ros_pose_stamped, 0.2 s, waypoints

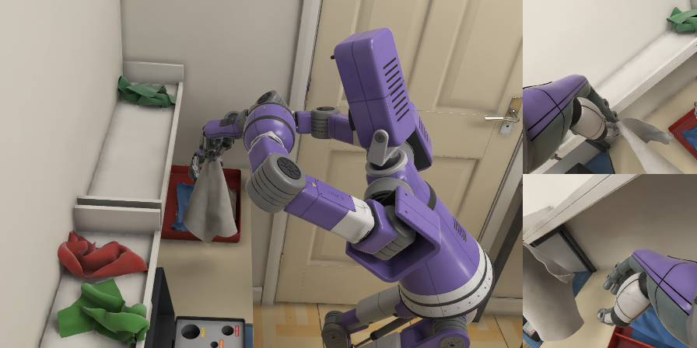R 574 -168 186, -34 81 -47, 92 38 0, 32, tips 15 23 124, 24 70 125, 6 70 125, -10 40 66. L 529 4 402, 21 1 -98, -97 -7 -21, 0, tips 15 -39 125, 25 -48 125, 3 -45 125, -10 -43 56. Base. Camera 242 1267 1305, 10 -80 -59, -98 -19 9
right_pose: {position: {x: 0.5741, y: -0.1682, z: 0.1862}, orientation: {x: -0.477, y: -0.713, z: -0.285, w: 0.427}}
right_gripper: {position: 0.0317}
right_thumb: {thumb_x: 0.0150, thumb_y: 0.0233, thumb_z: 0.1242}
right_index: {index_x: 0.0236, index_y: 0.0698, index_z: 0.1250}
right_middle: {middle_x: 0.0062, middle_y: 0.0703, middle_z: 0.1254}
right_ring: {ring_x: -0.0098, ring_y: 0.0401, ring_z: 0.0658}
left_pose: {position: {x: 0.5293, y: 0.0041, z: 0.4022}, orientation: {x: -0.727, y: 0.679, z: -0.074, w: 0.077}}
left_gripper: {position: 0.0000}
left_thumb: {thumb_x: 0.0149, thumb_y: -0.0391, thumb_z: 0.1248}
left_index: {index_x: 0.0247, index_y: -0.0475, index_z: 0.1248}
left_middle: {middle_x: 0.0032, middle_y: -0.0454, middle_z: 0.1246}
left_ring: {ring_x: -0.0099, ring_y: -0.0428, ring_z: 0.0555}
base: {forward: 0.0000, left: 0.0000, turn_left: 0.000}

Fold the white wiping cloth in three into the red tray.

right_gripper: {position: 0.0318}
right_thumb: {thumb_x: 0.0155, thumb_y: 0.0228, thumb_z: 0.1246}
right_index: {index_x: 0.0239, index_y: 0.0696, index_z: 0.1246}
right_middle: {middle_x: 0.0062, middle_y: 0.0702, middle_z: 0.1254}
right_ring: {ring_x: -0.0098, ring_y: 0.0404, ring_z: 0.0653}
left_pose: {position: {x: 0.5293, y: 0.0042, z: 0.4022}, orientation: {x: -0.727, y: 0.679, z: -0.074, w: 0.077}}
left_thumb: {thumb_x: 0.0170, thumb_y: -0.0587, thumb_z: 0.1174}
left_index: {index_x: 0.0210, index_y: -0.0395, index_z: 0.1213}
left_middle: {middle_x: 0.0049, middle_y: -0.0389, middle_z: 0.1209}
left_ring: {ring_x: -0.0099, ring_y: -0.0419, ring_z: 0.0562}
base: {forward: 0.0001, left: -0.0002, turn_left: 0.000}
